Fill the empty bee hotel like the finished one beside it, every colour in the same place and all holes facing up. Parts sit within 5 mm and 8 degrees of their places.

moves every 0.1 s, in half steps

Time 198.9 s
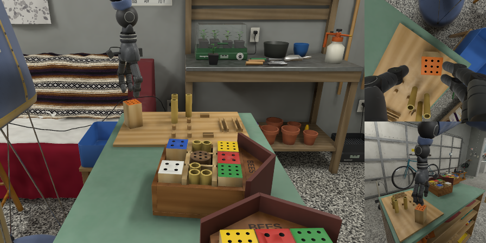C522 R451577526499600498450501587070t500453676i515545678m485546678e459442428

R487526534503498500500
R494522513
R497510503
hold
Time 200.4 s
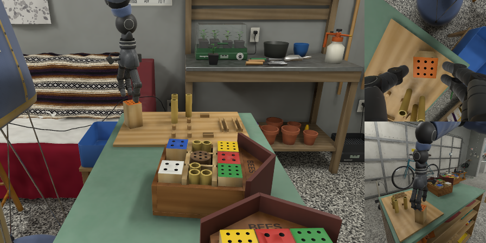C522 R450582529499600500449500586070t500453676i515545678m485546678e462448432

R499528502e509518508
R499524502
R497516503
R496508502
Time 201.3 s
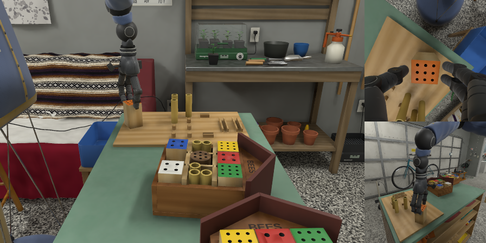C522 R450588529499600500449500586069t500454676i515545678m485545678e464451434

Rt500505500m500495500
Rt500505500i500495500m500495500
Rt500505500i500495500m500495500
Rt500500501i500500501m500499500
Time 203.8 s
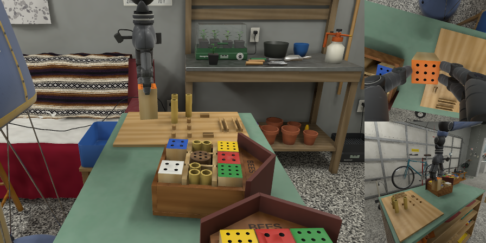C522 R473557471499600501486499599055t500462676i515539678m485539678e442437374

R537496406498518499500e468516429
R537496406497518500500e467518431
R536496407498518499500e467520433
R537498406498518499500e466518438
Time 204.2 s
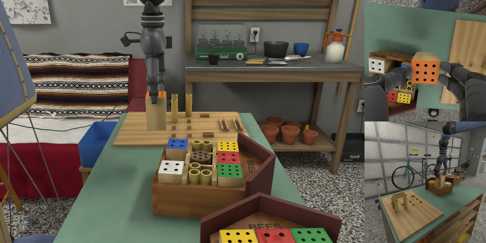C522 R482557450499600501500499600055t500462676i515539678m485539678e434440358

R537496406498516499500e468518442
R536496407498516499500e470522446
R535496415498512499500e472518453
R531500422498508499500e474516463
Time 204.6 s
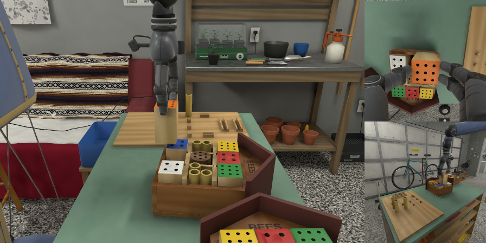C522 R490557430499600501510499599055t500462676i515539678m485539678e427444346

R524502437498506499500e480514470
R517506452
R511510475
R502516494
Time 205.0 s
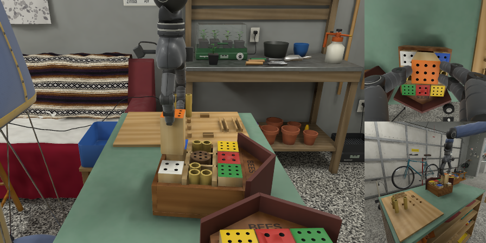C522 R493560421499600501512499599055t500462676i515539678m485539678e424447341

R499510502
R497500503
hold
hold
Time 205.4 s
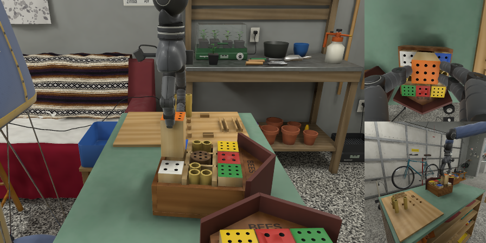C522 R493561421500600500512500599055t500462676i515539678m485539678e424448341

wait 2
R497496503
hold
R496494505
hold
R497496503
hold
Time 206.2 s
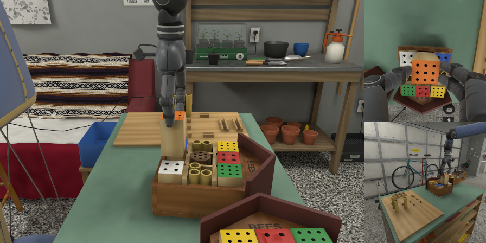C522 R493560421500600500512500599055t500462676i515539678m485539678e424447341

R499500502
R499504502
R499508502
R497512503
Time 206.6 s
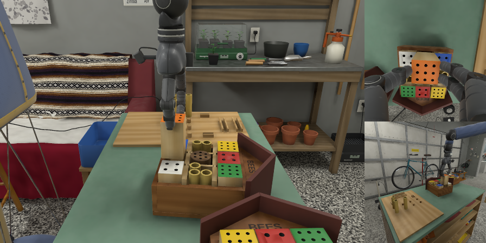C522 R494562421500600500512500599055t500462676i515539678m485539678e425448341

R497514503
R497514503
R499514502
R502516501
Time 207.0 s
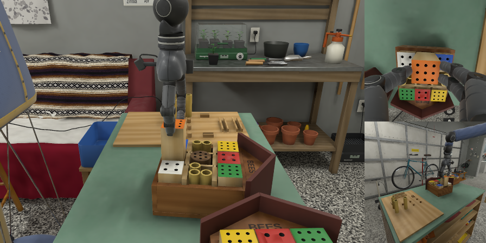C522 R494566421500600500512500599055t500462676i515539678m485539678e426450341

R502516501e507508504
R500514503
R497516503
R496526502
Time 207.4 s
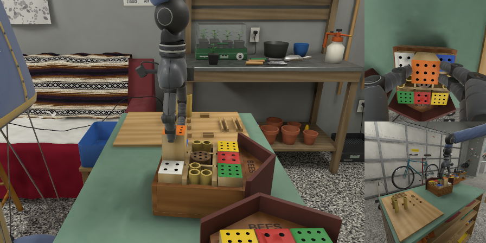C522 R494571421500600500512500599055t500462676i515539678m485539678e427452341

R497536500
R497542500
R497538503
R497530503e510514503
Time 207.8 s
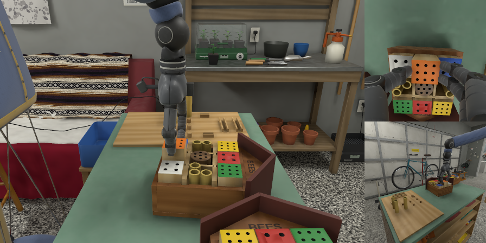C522 R494580421499600500512500599055t500462676i515539678m485539678e430457341

R497516503e506508502
hold
hold
hold
hold
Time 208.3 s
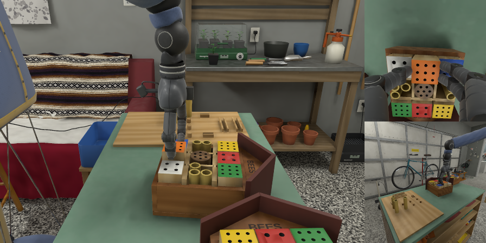C522 R494582421500600500512500599055t500462676i515539678m485539678e430457341

R499498502t500510498i500491499m500492499
Rt500501500i500499500m500499500
Rt500499500i500501500m500501500
Rt500498500i500503500m500503500
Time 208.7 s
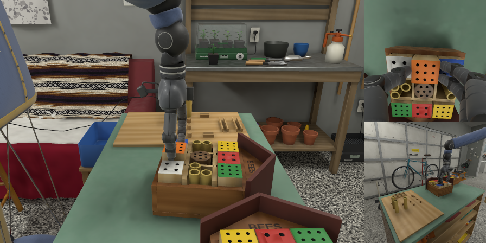C522 R494582421500600500512500599058t500459677i515540678m485540678e430458341

Rt500497500i500504500m500504500
Rt500496500
hold
hold
